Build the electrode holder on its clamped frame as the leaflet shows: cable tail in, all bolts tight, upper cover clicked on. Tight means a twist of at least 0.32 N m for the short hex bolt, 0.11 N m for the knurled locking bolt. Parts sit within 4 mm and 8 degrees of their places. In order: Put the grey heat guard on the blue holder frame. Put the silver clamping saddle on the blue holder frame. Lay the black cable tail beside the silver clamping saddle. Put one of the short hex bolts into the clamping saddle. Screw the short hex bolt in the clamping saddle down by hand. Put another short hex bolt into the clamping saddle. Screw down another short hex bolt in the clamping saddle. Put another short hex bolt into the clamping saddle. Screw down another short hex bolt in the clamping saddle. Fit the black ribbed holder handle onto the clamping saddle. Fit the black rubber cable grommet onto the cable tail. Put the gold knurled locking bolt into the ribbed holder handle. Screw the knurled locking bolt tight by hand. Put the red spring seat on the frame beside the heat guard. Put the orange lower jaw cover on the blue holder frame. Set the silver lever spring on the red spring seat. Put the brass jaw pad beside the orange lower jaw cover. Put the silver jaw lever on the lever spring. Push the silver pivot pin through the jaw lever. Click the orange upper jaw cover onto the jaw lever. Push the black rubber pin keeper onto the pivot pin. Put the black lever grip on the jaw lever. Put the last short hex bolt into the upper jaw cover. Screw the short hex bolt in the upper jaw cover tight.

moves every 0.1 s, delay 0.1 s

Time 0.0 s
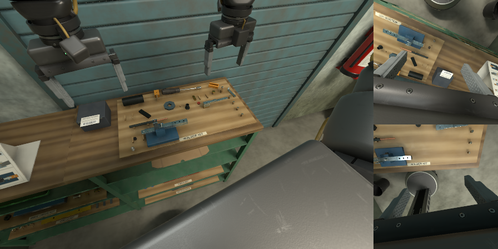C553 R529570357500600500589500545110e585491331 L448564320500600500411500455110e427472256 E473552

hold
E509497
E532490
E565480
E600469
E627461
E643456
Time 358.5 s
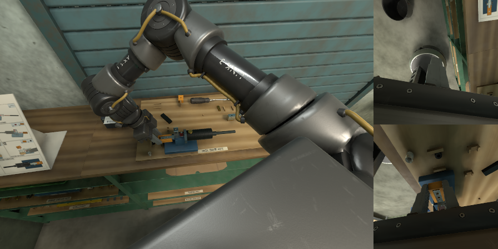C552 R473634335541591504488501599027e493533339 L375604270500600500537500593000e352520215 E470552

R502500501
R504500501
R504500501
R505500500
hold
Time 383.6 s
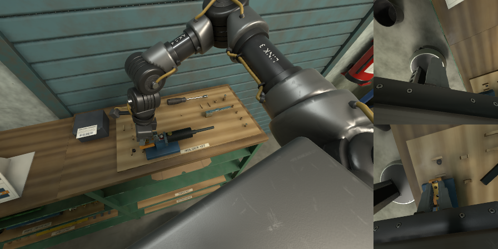C552 R456628328476597493472500596011e523534356 L375605270500600500537500593000e352520215 E470552

hold
hold
R500501500
R500502500
R500504499
R500504499
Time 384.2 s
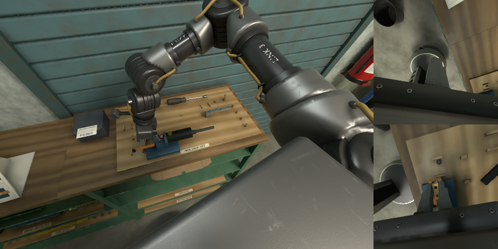C552 R456629328476597493472500596011e523534356 L375605270500600500537500593000e352520215 E470552

R500505500
R501504500
hold
R500500500
R500500500
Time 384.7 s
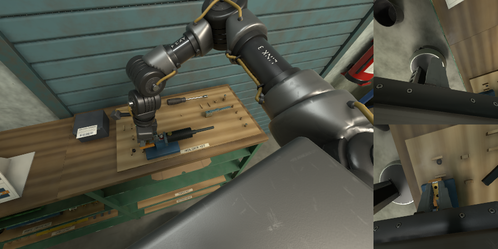C552 R456630328475597493472500596011e523535357 L375605270500600500537500593000e352520216 E470552

hold
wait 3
R501500500500500500510
R501500500500500500506
hold
hold
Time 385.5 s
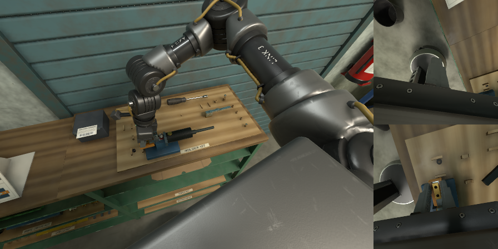C552 R456630328476597493472500596021e523535356 L375605270500600500537500593000e352520215 E470552

hold
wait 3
R502490501
R505478501
R506465502
R509459504
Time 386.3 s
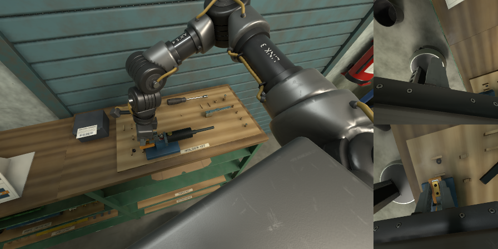C552 R457627328475597493472500596017e525533356 L375605270500600500537500593000e352520215 E470552

R522466514501499498500
R538479527501499496500e537479502
R550493536501499494500
R554499539501499494514
R556503539502499494500
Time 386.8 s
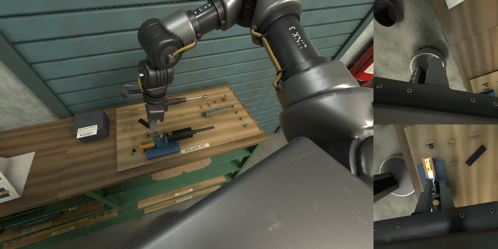C552 R473613340481598495471500596017e545522358 L375605270500600500537500593000e352520215 E470552

R554502538502499494500e544498501
R553502538502499494500e541497499
R553502538502499494500e538498497
R554502539502499494500
R555503539502499494500
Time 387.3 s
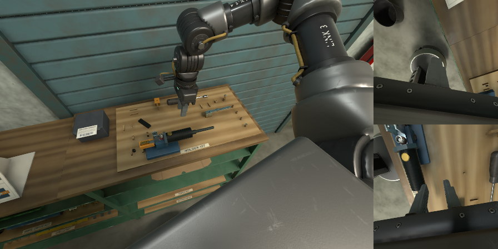C552 R500614359490599497469500595031e566522357 L375605270500600500537500593000e352520216 E470552

R554502539502499494500
R553505537502499494500e528503495
R543517530502499495500e521513499
R532529523502499496500e514525504
R517532513e505525506
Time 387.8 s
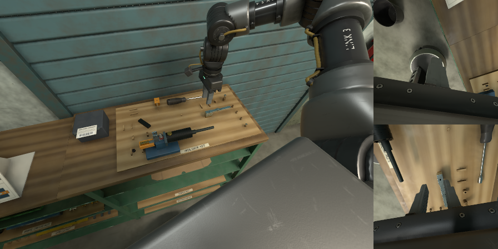C552 R525619376499600499467500594031e579527356 L375604270500600500537500593000e352520216 E470552

R507527506e499518505
R501515501e499507502
R499505499
hold
hold
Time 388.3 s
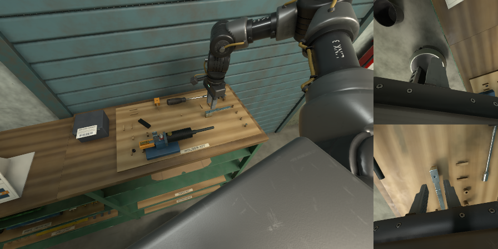C552 R528628378500600500467500594031e579532357 L375605270500600500537500593000e352520215 E470552

hold
hold
hold
hold
hold
R500511500
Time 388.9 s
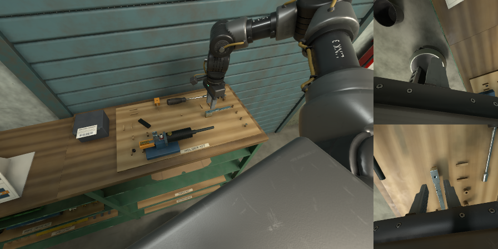C552 R528628378500600500467500594031e579532357 L375605270500600500537500593000e352520215 E470552

R499522500499501500500e499517504
R500530499e500525505
R500529500e500523504
R501523499
R500515499
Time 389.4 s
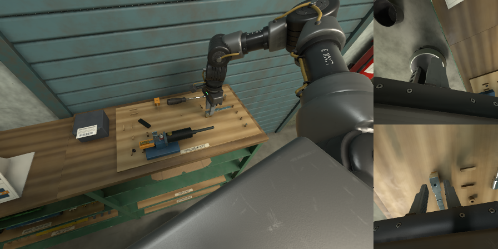C552 R528639378500600499468501595031e578540359 L375604270500600500537500593000e352519215 E470552

hold
R500502500
hold
R500500500500500500469
R500500500
hold
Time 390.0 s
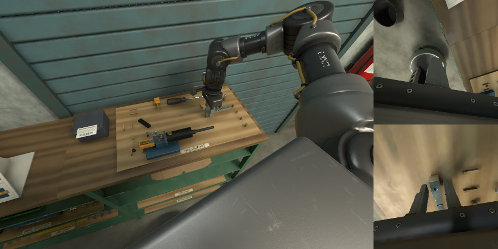C552 R527641378500600499468501595021e577542359 L375604270500600500537500593000e352519215 E470552

hold
hold
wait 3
R500490500
R500479500
R500467500
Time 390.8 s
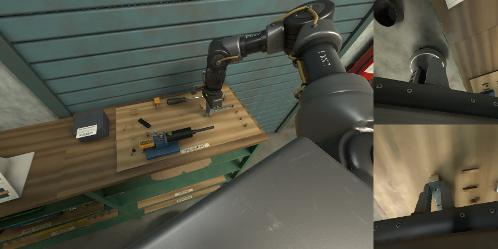C552 R528638378500600499468501595018e578540359 L375604270500600500537500593000e352519215 E470552

R499460498
R491456490
R481457479500501500500
R470468467e482478500
R461479457e471480502
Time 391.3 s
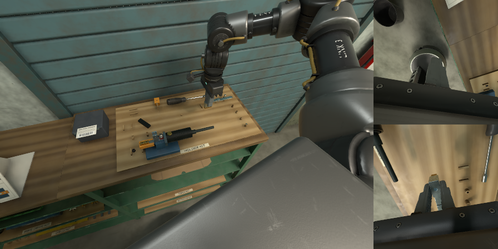C552 R523620373500600500469500595018e579532357 L375604270500600500537500593000e352519215 E470552

R457487453
R455488454499501500500e455482501
R452488456e449477498
R450487458e444478495
R448487461500501500500e442484493
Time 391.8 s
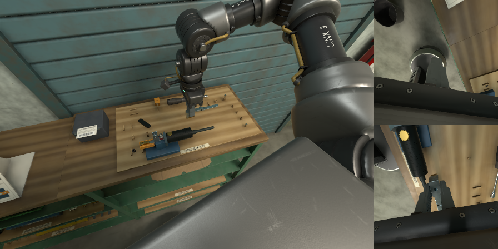C552 R501613351500600500470500595018e560522358 L375604270500600500537500593000e352519215 E470552

R447486464e443488491
R444487468e442489487
R442487471500501501500e443491484
R441487475e443493480
R444490478500501500500e447496479
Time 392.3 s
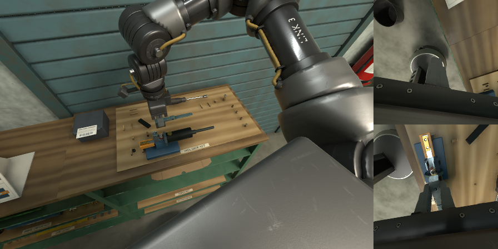C552 R471606334500600500472500596018e526515351 L375605270500600500537500593000e352520215 E470552

R458508484e458508486
R476527491e472520496
R492533497e486523503
R499525501e494517504
R502513501e499509503
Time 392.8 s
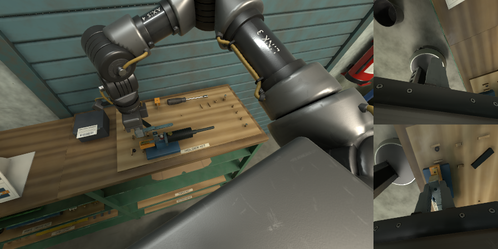C552 R459615329501600500472500596018e512520347 L375605270500600500537500593000e352519215 E470552

Re500502501
hold
hold
hold
R501506501
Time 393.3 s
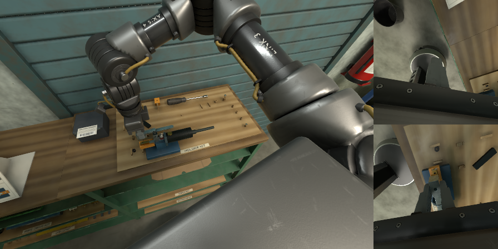C552 R459617329500600500472500596018e512523348 L375605270500600500537500593000e352520215 E470552

R501510501500501500500
R501509500
hold
hold
hold
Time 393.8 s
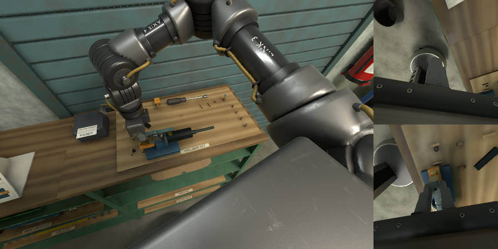C552 R459620329500600500473500596018e511525348 L375605270500600500537500593000e352520215 E470552

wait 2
R500500500
R500501500
R500503500
R500505500
R500506500
R500499500
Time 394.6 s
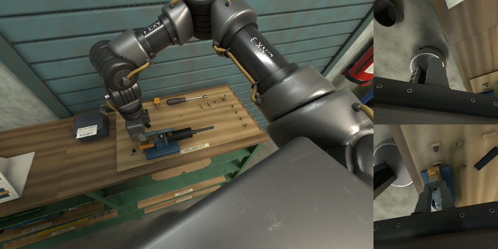C552 R459621330501600500473500596018e510526349 L375605270500600500537500593000e352520216 E470552

hold
hold
hold
hold
hold
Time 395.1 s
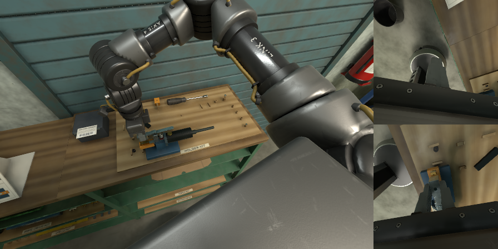C552 R459621329500600500473500596018e511526349 L375605270500600500537500593000e352520215 E470552

hold
R501500499500499500500
R501501499
R501503499
R500505500
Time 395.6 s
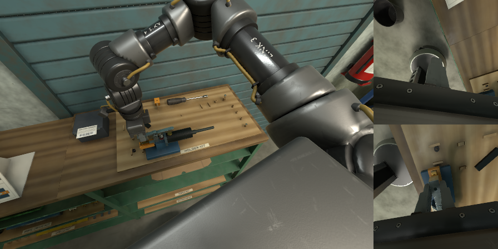C552 R459621329500600500472500596018e511526349 L375605270500600500537500593000e352520215 E470552

R500505500
R500505500
R500504500
R500505500
R500505500
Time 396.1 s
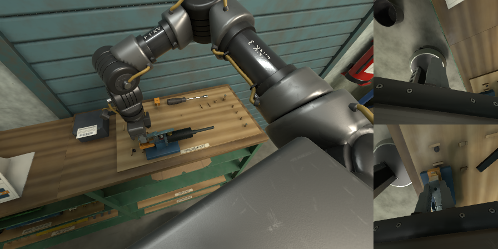C552 R459624329500600500472500596018e510528349 L375605270500600500537500593000e352520215 E470552

R500499500
hold
R500500500
hold
hold
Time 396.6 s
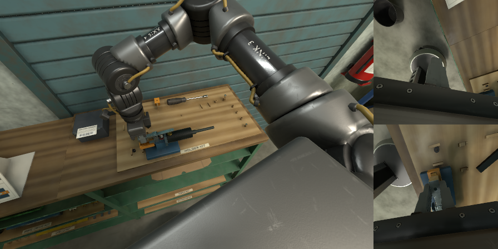C552 R459624329500600500472500596018e510528349 L375605270500600500537500593000e352520215 E470552

hold
R501500500500500500510
R501500500500500500506
hold
hold
hold
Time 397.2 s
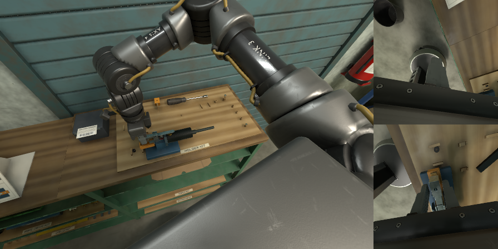C552 R459624329500600500472500596028e511528349 L375605270500600500537500593000e352520215 E470552

hold
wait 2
R500489500
R500478500
R500473500
R501477500
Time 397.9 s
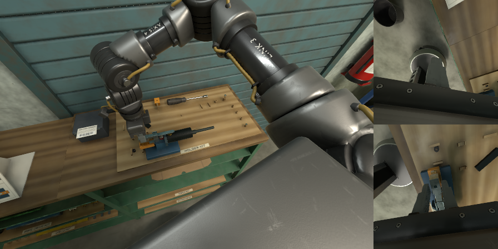C552 R459619329500600500472500596024e512524348 L375605270500600500537500593000e352520215 E470552

R506484504502498499500
R513491510503496498500
R527499521506491497500
R541504531508487495503e523491507
R552508539511484494500e529491509
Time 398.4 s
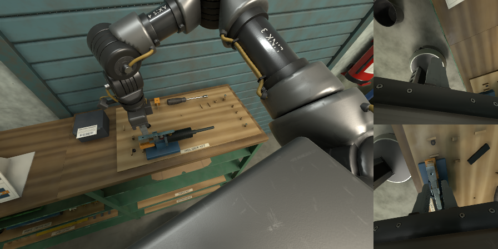C552 R466614335503600506464495593024e519519350 L375605270500600500537500593000e352520216 E470552

R555508542512483494500e532493509
R556508543513482493500
R555507543512482493500
R556507544512482492500
R557508544512482492500e539504509
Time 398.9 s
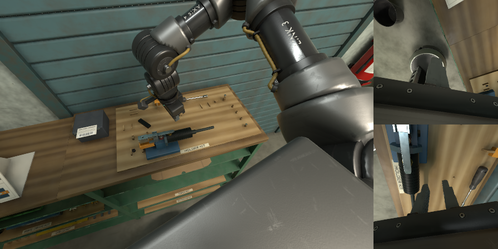C552 R490617353508596525439484578027e532517354 L375604270500600500537500593000e352520215 E470552

R556508543512483490500
R556507543512483489500
R556507543512484487500
R556507543511485487500e539512504
R556507543511485487500e541513502
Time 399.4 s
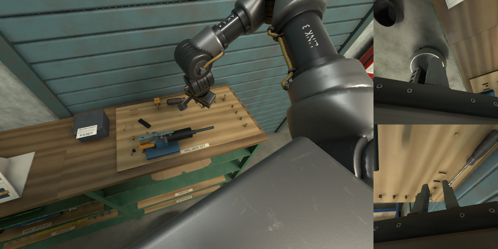C552 R522621377514586549415485550027e557523358 L375605270500600500537500593000e352520215 E470552

R555506543511485487500
R554506541511485487500e554525499
R548507537510486488500e561534495
R534511526508491492500e549536495
R519515515505495496500e531531496
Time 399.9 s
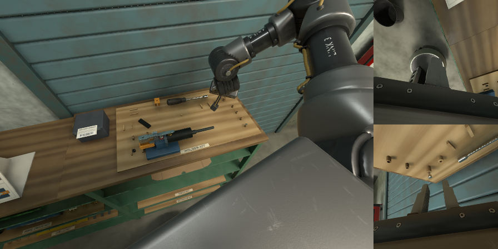C552 R547625397517573566403499526027e583535357 L375605270500600500537500593000e352520215 E470552

R506510506e513519499
hold
R498499500
hold
hold
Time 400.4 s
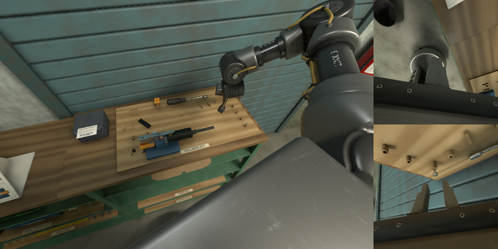C552 R550628399516571569403500523027e587540356 L375605270500600500537500593000e352520215 E470552

R502508507e504509500
R503516514e509520500
R504521519e513526498
R504521519e512524497
R504516516500500500500e509519497
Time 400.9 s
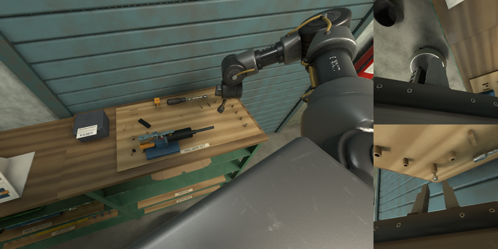C552 R551634404517571569403500523027e590548356 L375605270500600500537500593000e352520215 E470552

R503510510e507513499
R501504505e504506498
Re503503500
hold
hold
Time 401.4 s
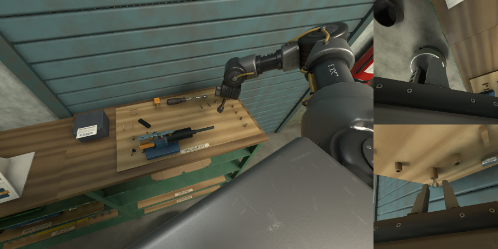C552 R552638408517571569403500523027e592552355 L375605270500600500537500593000e352520215 E470552

hold
R500499500500500500473
hold
hold
hold
hold
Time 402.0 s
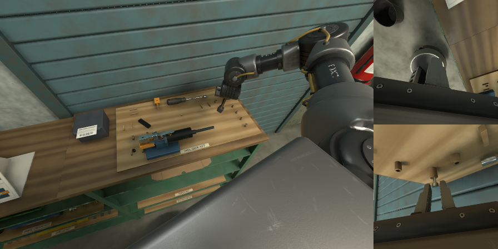C552 R552638408517571569403500523011e592552355 L375605270500600500537500593000e352520215 E470552

hold
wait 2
R500490500
R498482498499499500500
R487481489493496500500
R473489479485491500500
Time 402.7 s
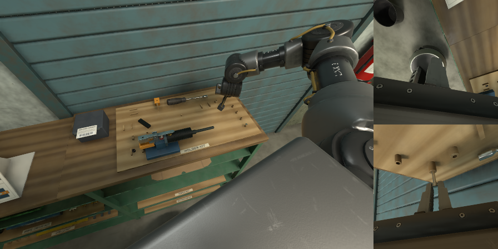C552 R551633407515573567402501521011e592549355 L375604270500600500537500593000e352520215 E470552

R458497467476485500500
R450504460470482499500e477487508
R447506455468480499500e467489511
R445506454467480499500e463489511
R449505455468480499500
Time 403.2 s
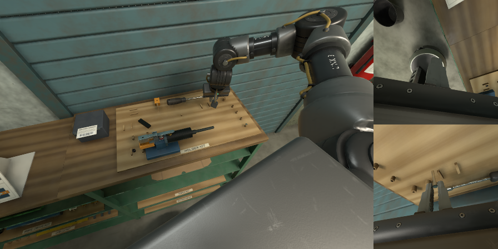C552 R530634390503594534400505494011e584544358 L375605270500600500537500593000e352520215 E470552

R454505459471482499500
R469511472480488500500
R485518485489494500500
R496519496
R499514501
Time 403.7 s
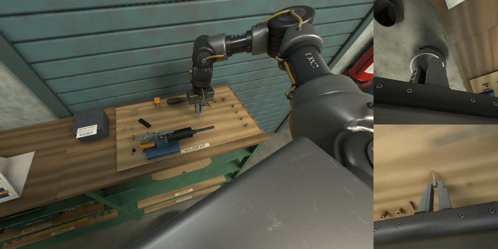C552 R514640376501600500404500472011e568546362 L375604270500600500537500593000e352519215 E470552

R499510504
R498510505
R498512504
R499513504
R500512502
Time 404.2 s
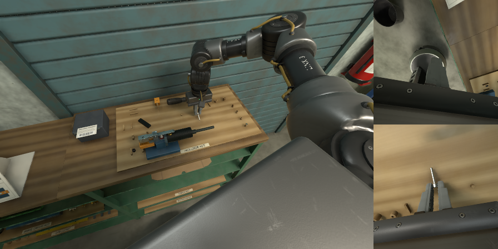C552 R513643379500600500404500472011e566548362 L375604270500600500537500593000e352519215 E470552

R500511501
R500507500
hold
hold
R500491500
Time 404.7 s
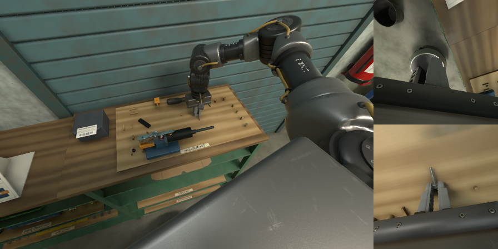C552 R513647380500600500404500472010e565550362 L375604270500600500537500593000e352519215 E470552

R498482498
R486477491
R471479482498500500500
R457479474498500499500e461483501
R450480470497500499500e453477499
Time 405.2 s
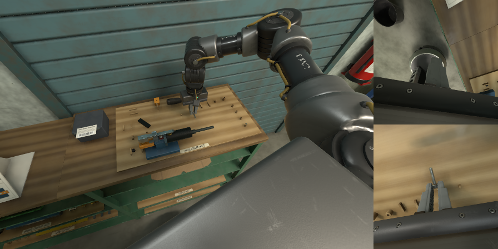C552 R505638375500600499404499472010e561546363 L375604270500600500537500593000e352519215 E470552

R447480467497500499500e449478496
R447481467497500499500
R448480467497500499500e450486491
R449481468497500500500e449482487
R453482470498500500500e455484486
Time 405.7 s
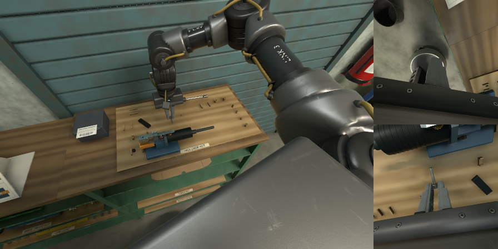C552 R480629359502600494404500472010e537537360 L375604270500600500537500593000e352520215 E470552

R459485472498500500500e460490486
R474489476
R489495480499500500500
R499498488
hold
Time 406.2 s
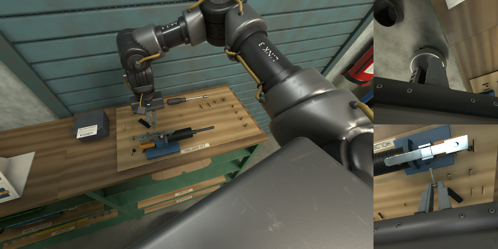C552 R466623347503600492404500472010e522532355 L375605270500600500537500593000e352520216 E470552

hold
hold
hold
R501500497
R502500494500501500500
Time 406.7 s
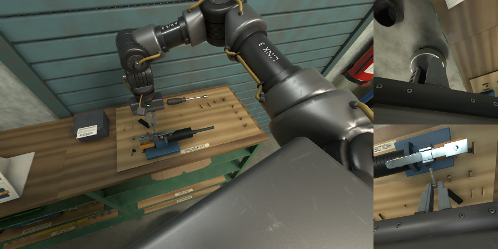C552 R466623346503600492404500472010e522532355 L375605270500600500537500593000e352520215 E470552

R502500494
hold
hold
hold
hold
R500499499
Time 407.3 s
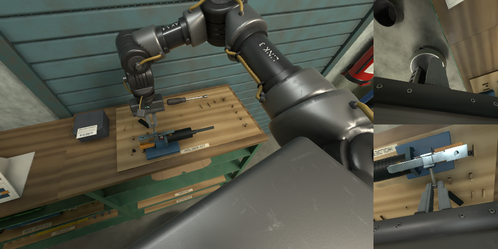C552 R466623345502600492404500473010e522532355 L375605270500600500537500593000e352520215 E470552

R501499498
R501499496500499500500
R501500496
R501500495
R502500496
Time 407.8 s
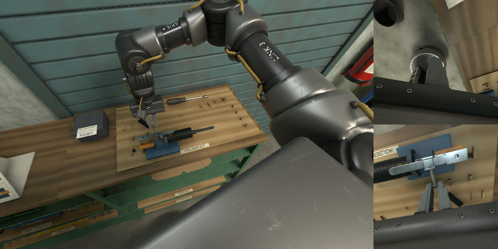C552 R466623343502600492404500472010e522532355 L375605270500600500537500593000e352520215 E470552

hold
hold
hold
R501500495
R502500491
R503500489
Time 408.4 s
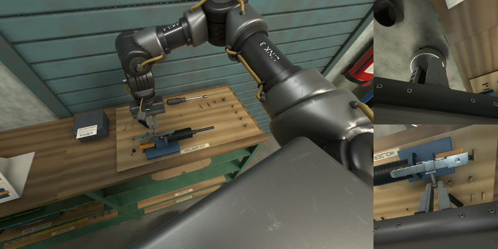C552 R467623341503600492404500472010e522532355 L375605270500600500537500593000e352520215 E470552

R503500490
R502500493
hold
hold
hold
hold
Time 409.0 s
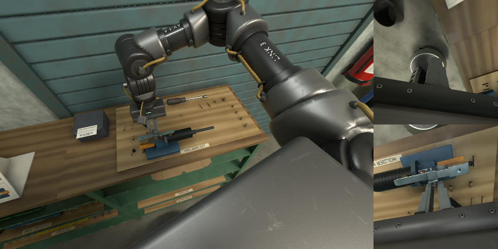C552 R468623338503600492404500472010e522533356 L375605270500600500537500593000e352520215 E470552

R501500499
R501500498
R502500496
R501500496
R501500497
hold
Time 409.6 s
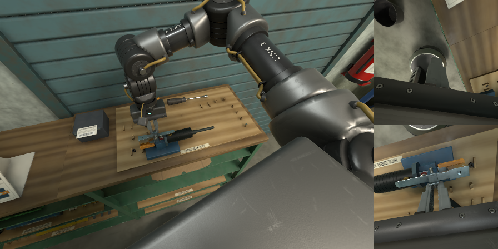C552 R468623337502600492404500472010e522533355 L375605270500600500537500593000e352520215 E470552

hold
hold
R500500498500501500510
R500500498500501500508
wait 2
R500499500
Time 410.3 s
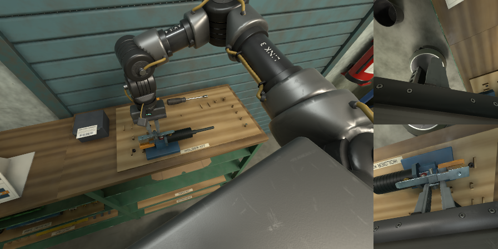C552 R468623337502600492404500473019e522533356 L375605270500600500537500593000e352520215 E470552

hold
hold
R500491501
R500482501e501480495
R499472502e502469492
R499468501e503468491
